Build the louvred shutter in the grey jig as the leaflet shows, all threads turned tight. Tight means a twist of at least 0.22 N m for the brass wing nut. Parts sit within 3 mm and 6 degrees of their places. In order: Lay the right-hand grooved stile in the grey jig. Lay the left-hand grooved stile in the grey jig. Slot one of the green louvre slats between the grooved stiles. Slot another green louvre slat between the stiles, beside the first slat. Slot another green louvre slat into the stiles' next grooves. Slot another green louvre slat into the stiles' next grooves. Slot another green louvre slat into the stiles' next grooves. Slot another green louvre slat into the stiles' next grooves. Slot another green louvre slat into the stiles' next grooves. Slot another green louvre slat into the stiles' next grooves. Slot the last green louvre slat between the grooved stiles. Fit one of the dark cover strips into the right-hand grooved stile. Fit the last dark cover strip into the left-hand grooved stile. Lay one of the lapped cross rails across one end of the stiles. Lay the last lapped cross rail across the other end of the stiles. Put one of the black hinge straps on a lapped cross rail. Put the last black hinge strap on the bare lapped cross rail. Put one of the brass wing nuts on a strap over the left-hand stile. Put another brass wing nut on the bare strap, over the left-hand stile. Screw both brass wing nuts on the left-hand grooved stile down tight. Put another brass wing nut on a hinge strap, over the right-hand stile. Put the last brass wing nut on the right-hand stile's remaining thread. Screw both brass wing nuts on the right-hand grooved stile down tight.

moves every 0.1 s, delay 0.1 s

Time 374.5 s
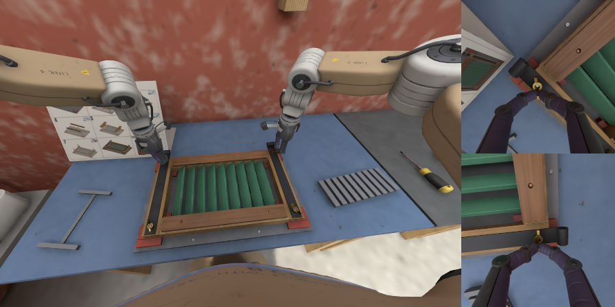C550 R547612348500600505504495600000t500494645i500508646e581525306 L435612335496600503580505441000t500507645i500493646e414515290

R500498498 L500498498500500500500
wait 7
Rt500519489i500468479 Lt500480488i500531480
Rt500510496i500483492 Lt500490495i500516492
Rt500499500i500500501 Lt500501500i500500501
Rt500498500i500502500 Lt500502500i500498500
R500499498t500496499i500504499 L500499498t500504500i500496500
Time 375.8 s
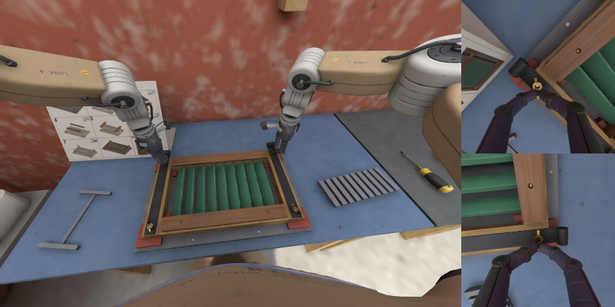C550 R547612348500600505504495600002t500491646i500509647e581525307 L435612335496600503580505441001t500509645i500491647e414515290

Rt500492500i500507499 Lt500508500i500492499
Rt500492501i500508500 Lt500508500i500491499
Rt500494501i500506501 Lt500505501i500494500
Ri500502501
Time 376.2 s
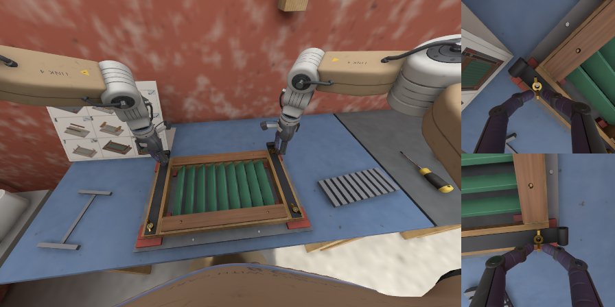C550 R547612348500600505504495600015t500484646i500516646e580526307 L435612335496600503580505441016t500516645i500484646e414515290

R501495500500491500500 L501495499500491500500
R501489501500477500500 L503489499500476500500
R500487503500461500500 L504487499500461500500
R498489503500449500500 L505489499500449500500
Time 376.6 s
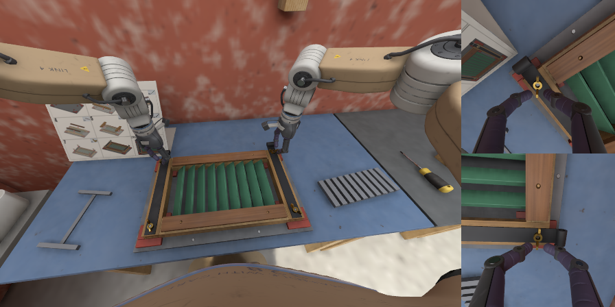C550 R547610349499600505483495598017t500483646i500517647e581524306 L436610335495600502591505460018t500517646i500483646e414515290

R496494503499443499500 L506493500500444499500
R495497503499441499500e481491500 L505496501500441499500
R494498501500442499500e483493500 L503499502500442499500
R495498499500442499500e486497500 L502499502500442500500e508510504
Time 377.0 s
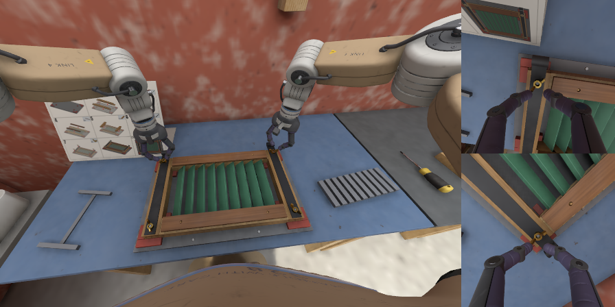C550 R545608351497600502417497556017t500483646i500517647e576520306 L438608336496600499593504538018t500517646i500483646e416519291

R496499498500442499500e487502501 L501499502500442500500
R496498497500440499500e488503501 L500499502501440500500e505505502
R496498496500442499500e490503501 L499499501501442500500e503502501
R497499495500442499500e491502501 L498498501501442500500
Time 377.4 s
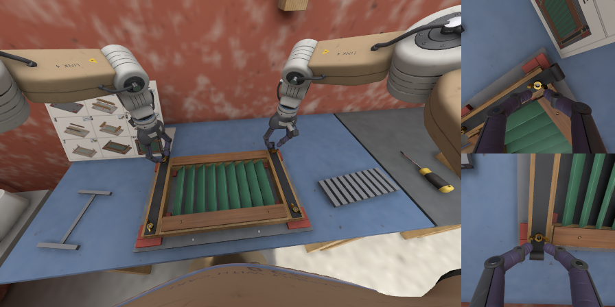C550 R543608351498600499406498466017t500483646i500517647e572519306 L438608338499600497524503597018t500517646i500483646e417521292

R499499495500442499500e493501501 L498499500501442500500e500504500
R500499495501441499500e495501500 L497499499501441500500e500501501
R500499495501441500500e497501500 L498498498501441501500e499500500
R501498496501440500500e498502500 L498498498501440501500e499501501
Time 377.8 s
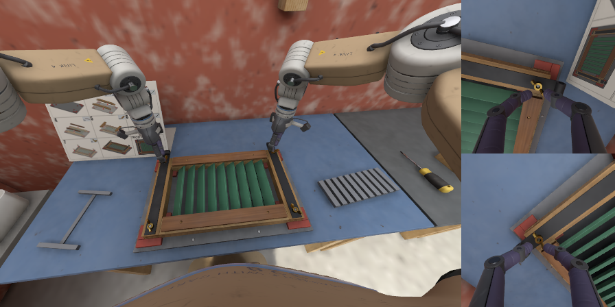C550 R543608349500600499452499412017t500483646i500517647e571518306 L438608339501600499455502589018t500517646i500483646e416522292

R502498497501441500500e499502500 L498499497501441501500e499502501
R502499497501441500500 L498499497500441501500e501500500
R502499497501441500500e499502501 L499499497500441500500e503501501
R501499498500441500500 L500498497500441500500
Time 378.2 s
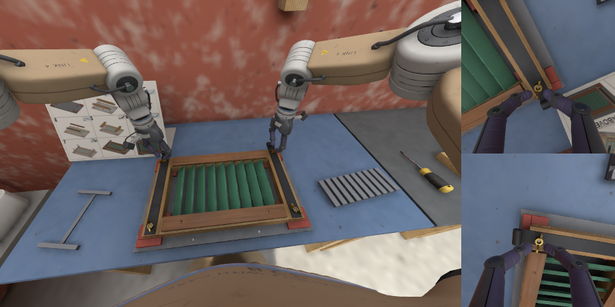C550 R543608349500600500533500406017t500483646i500517647e572517306 L437608338500600500403500526018t500517646i500483646e414521291

R501499498500442500500e496504501 L500499498500441500500e502503502
R500499498500442500500e496503501 L500499498500441500500e505500501
R501498498500440500500e497504501 L500498498500440500500e504499501
R500498498500440500500e496503501 L500498498500441500500e504502501
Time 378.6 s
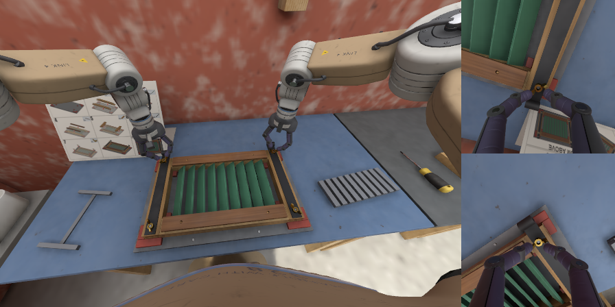C550 R544608349500600500592500460017t500483646i500517647e573518306 L437608338500600500416500446018t500517646i500483646e414522291

R500499498500441500500 L500499498500441500500e504500501
R500499499500442500500 L501499498500442500500
R501504499500441500500 L500504498500441500500e503506502
R500512498500442500500 L499513497500441500500e502514503
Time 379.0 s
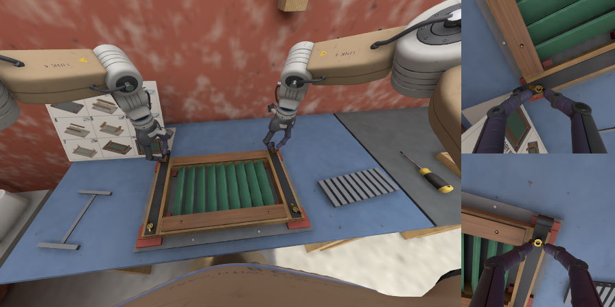C550 R543608349500600500590500543017t500483646i500517647e572516305 L437608338500600500485500401018t500517646i500483646e414522291

R500513498500457500500 L500513498500457500500
R500506498500479500500 L500507498500479500500
hold
hold
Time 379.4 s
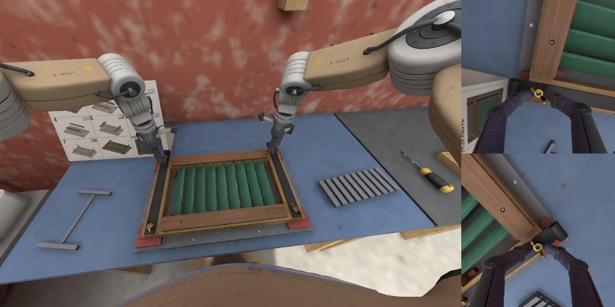C550 R543612349501600499559500581017t500483646i500517647e570515305 L437612338500600500534500406018t500517646i500483646e413526292

L500498498500500500500
hold
R501499499501506500500 L500499498500506500500
R501499499501527500500 L501499498500527500500
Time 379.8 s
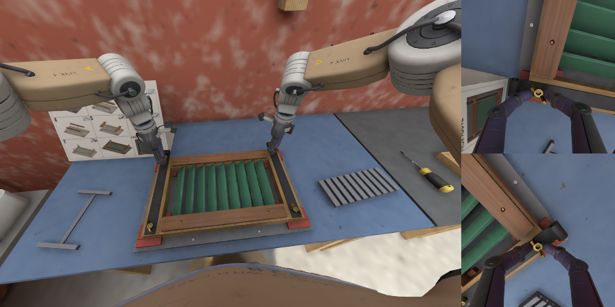C550 R543612349500600500560500580017t500483646i500517647e570515305 L437612338500600500534500406018t500517646i500483646e413526292

R500499498500548501500 L501498498500548500500
R501499498500560501500 L500498498500559500500
R500499499500562500500 L500498499500561500500i500501500e506488499
R500499499500563500500 L500499499500562500500
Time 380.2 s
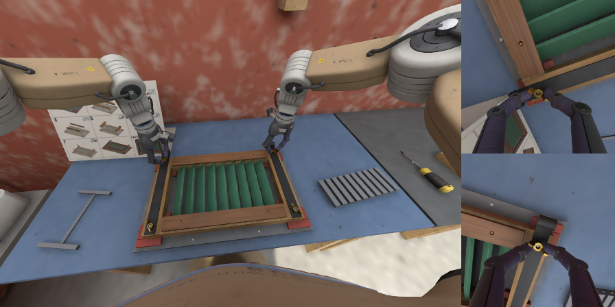C550 R544613349500600500599500515018t500482646i500517647e572520306 L437612338500600500459500409018t500517646i500482647e415522292

R500499499500564500500 L500499499500563500500e504496500
R501499499500562500500 L500499498500561499500e502503501
R500499499500562500500t500501500 L499499498500561499500i500501500e501504501
R500499498500562499500e497507501 L500499499500562500500t500500499e502503501
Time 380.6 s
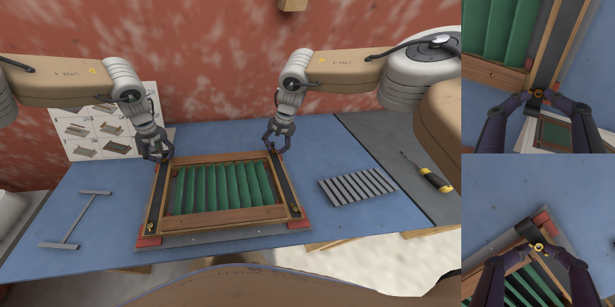C550 R544613349500600500573500432018t500482646i500517647e574525307 L437612338500600500403500475018t500517646i500483647e415521292

R500499498500562500500e496504501 L500499499501562500500
R500499498500562500500e496501501 L500498499500561500500e503502501
R500499498500562500500e495499500 L500498499500561500500
R500499498500563500500i500499499 L500499498500562500500t500499500e502504501
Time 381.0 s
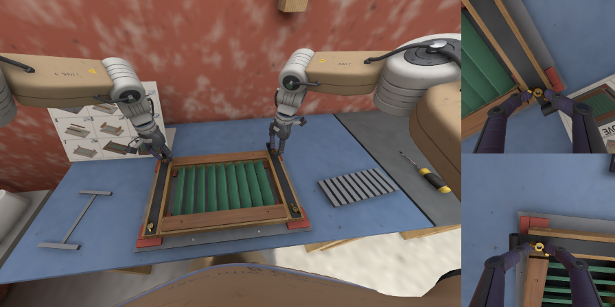C550 R544613349500600500505500400018t500483646i500517647e574526307 L437613338500600500413500549019t500518646i500483647e415520292

R500498498500563500500e496503501 L501498498500562500500e502503501
R500498498500564500500e496502501 L500499498500563500500t500498500e502503501
R499499498500562500500e495500500 L500499498500562500500e502502501
R499499498500562500500e496500500 L500499498500561500500
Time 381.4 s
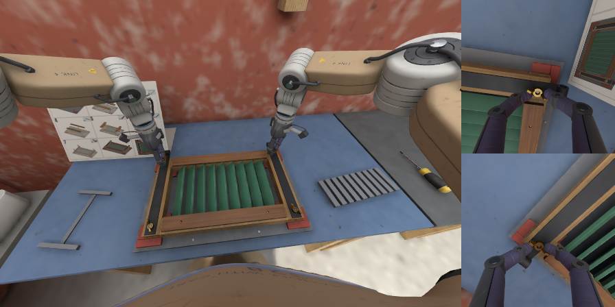C550 R544613349500600500426500433018t500483646i500517647e574526307 L437613338500600500481500598018t500518646i500483647e415521292

R500498499500564500500e496501500 L500499498500563500500e502502501
R500498499500562500500i500499500e497503501 L500499498500561500500e501504501
R500498499501564500500e497502501 L500499498500562500500e500505501
R501499498500563500500e497501500 L500499498500562500500t500498500
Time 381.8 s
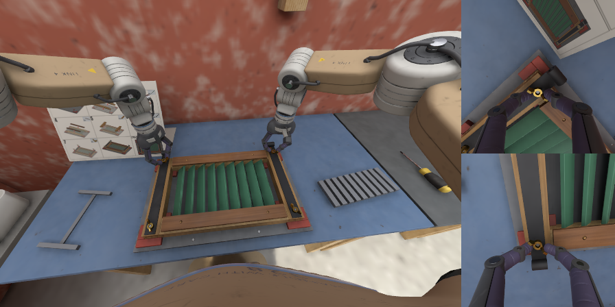C550 R543613349500600500404500527018t500483646i500517646e574525307 L437613338500600500572500569018t500518646i500483647e415521292

R501499498500563500500e497501500 L499499498500562500500e503501501
R501499498500563500500e496503501 L500499499500563500500e502503501
R500499498500563500500i500498500e497502501 L500499499500562499500e501503501
R500499498500564500500 L500499499500562499500
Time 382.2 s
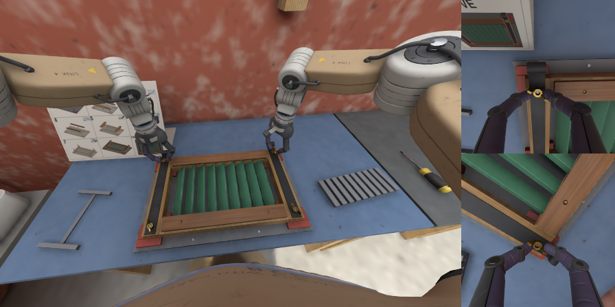C550 R544613349500600500460500592018t500483646i500517646e574525307 L437613338500600500599500489017t500517646i500483647e415521292

R500498498500558500500 L500498499500557500500t500499499
R500497498500535500500i500499500e498504501 L500496499500535500500
R500494498501507500500 L500493498500508500500
R499491498501475500500t500501499e495486498 L500491498501475500500
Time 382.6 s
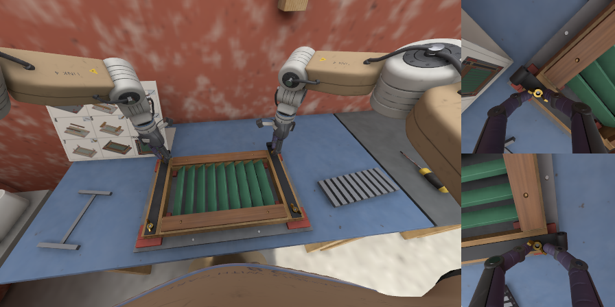C550 R544612349500600500512500599018t500482646i500516647e574527307 L437612338500600500581500441017t500516646i500483647e416518291

R499490498500451500500e493482497 L500491498500451500500i500502499
R500490498500440500500i500501500e494485497 L499492498500440500500t500501500
R501492498500437500500 L500492498500437500500i500501500
R501495498500438500500 L500495498500437500500i500499500
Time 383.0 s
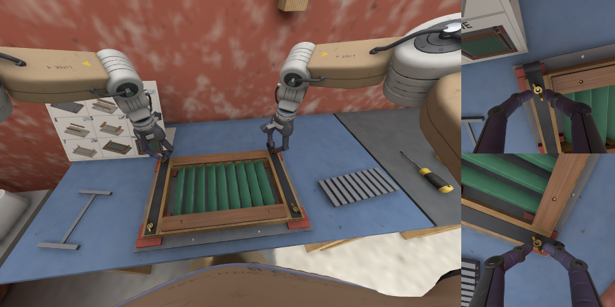C550 R544609349500600500438500578017t500483645i500516647e574519306 L437608338500600500599500515016t500517646i500484646e414520291

R501497498500438500500t500499501e493497500 L500497498500438500500e502508503
R500498498500437500500e494501501 L500499498500437500500e504505502
R500499498500438500500e495504501 L500499498500438500500e504501502
R500499498500437500500 L500499497499436500500e504501501
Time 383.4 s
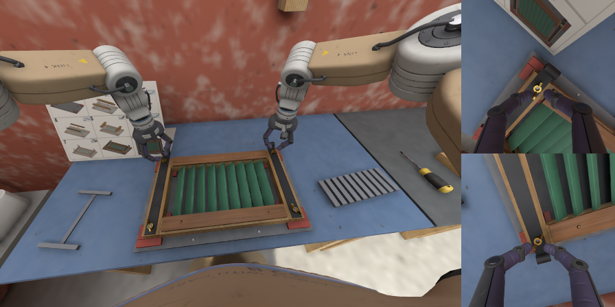C550 R544608349500600500400500502018t500482646i500517647e573518306 L437608338500600500551500586017t500517646i500483646e413522291

R500498499500437500500e495502501 L500498498500437500500e504501501
R500499498500437499500e496504501 L501499498500438501500
R501499498500436500500e497504501 L500499498500436501500e505503502
R500499498500438500500e497503501 L500499498500438500500e505500501
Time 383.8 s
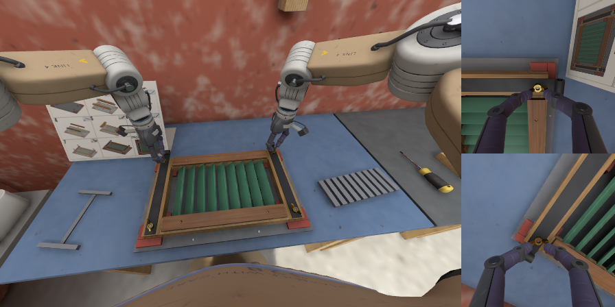C550 R544608349500600500437500423018t500482646i500517647e573518306 L437608338500600500464500593017t500517646i500483646e414522292

R500501498500438500500e497505501 L500501498500438500500e503500501
R500509498500437500500e496508502 L500508498500437500500
R500514499501444500500e496511503 L500514498500444500500
R500509499501465500500 L500510498500465500500
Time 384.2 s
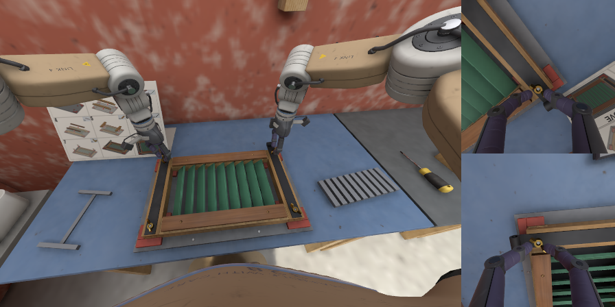C550 R543611349500600499507499400018t500482646i500517647e572519306 L437611338500600500410500543017t500517646i500483646e414523292

L500503498500485500500
R501499498500497500500
R501499498500500500500
hold
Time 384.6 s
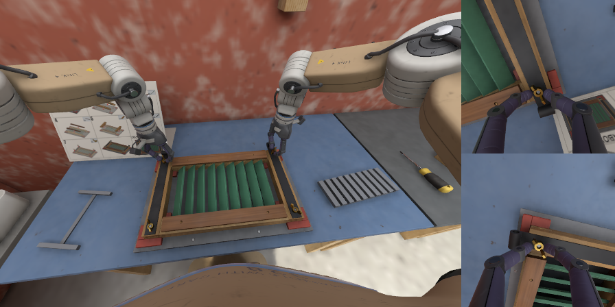C550 R544613349500600500529500404018t500482646i500517647e573521306 L437613338500600500402500522017t500517646i500483646e413527292

R500498498500506500500 L500499498500506500500
R500498498500525500500 L500499498500525500500
R500499498500545500500 L500498498500544500500
R501499498500556500500 L500498499500553500500e506488499
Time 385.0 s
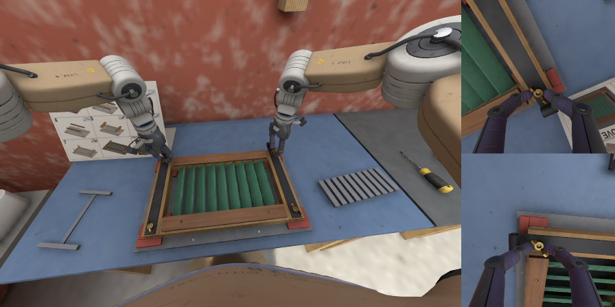C550 R543613349500600500497500400018t500482646i500517647e573523307 L437613338500600500414500551017t500517646i500483646e414525292

R501499498500558500500 L500499499500555499500
R500499499500558500500e498509502 L500499499500556499500i500501500
R500499499500558500500e495503501 L500499498500556500500t500496499i500506498e504497500
R499499498500558500500t500501499i500498499 L500499498501556500500i500507498e502502501
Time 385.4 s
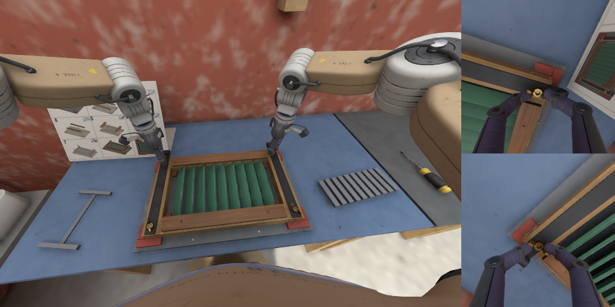C550 R544613349500600500424500435019t500482646i500518647e574526307 L437613338500600500476500597018t500517646i500483646e415521292

R499499498500557500500e495502500 L500499498500555500500t500495498i500508497e501504501
R500499499500559500500e495500500 L500498499500556500500t500497499i500503499
R500498499500557500500 L500498498500555500500t500498500e503502501
R500498499500557500500e497502501 L500498498500555499500i500502500
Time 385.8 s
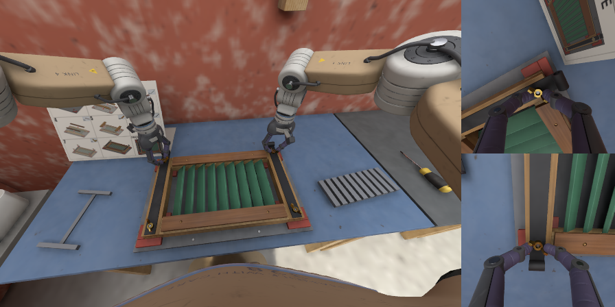C550 R543613349500600500400500510018t500483646i500517646e574525307 L437612338500600500551500586013t500515645i500485646e416520292

R501499498500559500500e497501501 L500499498500556499500t500499500i500502500e502502501
R501499498500558500500i500499500e497501500 L500499499501556500500i500501500e502502501
R501499498500558500500e497502500 L500499499501556500500t500501500i500501500e501504501
R500499498500557500500t500500501e496501500 L500498498500555500500i500499500e504504502
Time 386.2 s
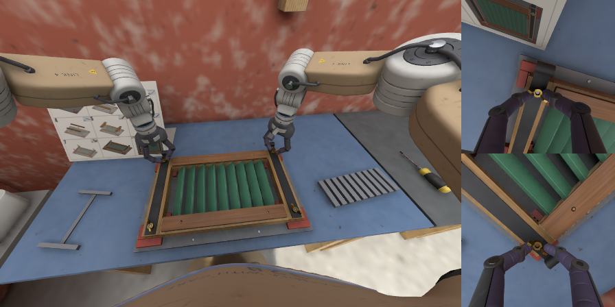C550 R544613349500600500440500580018t500483646i500517646e574526307 L437613338500600500597500523014t500515646i500485646e415520292

R500499498500558500500 L500499499500555500500
R500499498500557500500e497506501 L500499499500555500500
R500499498500553500500 L500498499500551500500
R500496498501534500500 L500496498500533500500
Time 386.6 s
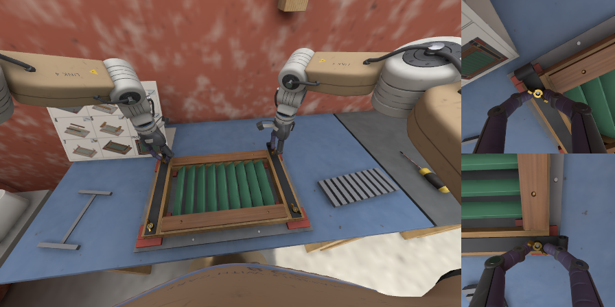C550 R544613349500600500515500599018t500482647i500517646e574527308 L437613338499600500586500449016t500516646i500484646e417518291

R500494498501507500500e497495499 L500493498500507499500
R499491498500475500500t500502499e495486498 L500491498500475499500i500502500
R499489498500451500500 L500491498500451500500t500499500
R500489498500439500500t500501499i500501500 L500491498500439501500t500501500i500500501
